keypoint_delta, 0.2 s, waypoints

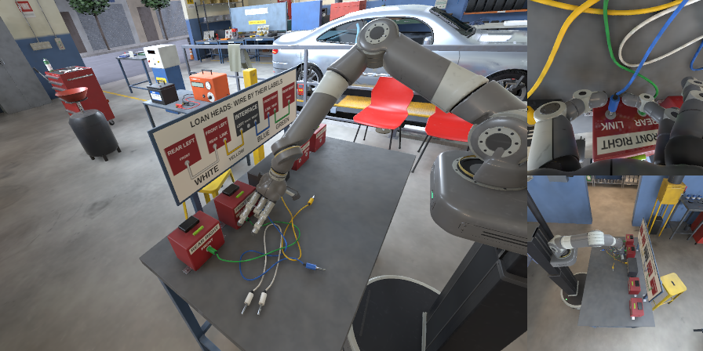R -56 640 661, -36 93 -1, -47 -19 -86, 22, tips 0 -24 157, 30 113 166, 0 21 160, -30 113 167. Base. Camera 679, -5 58 81, 100 8 0

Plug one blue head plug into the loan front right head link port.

R509504493484493505489495512t500500500i500510492m500500500r500511491 B500500500
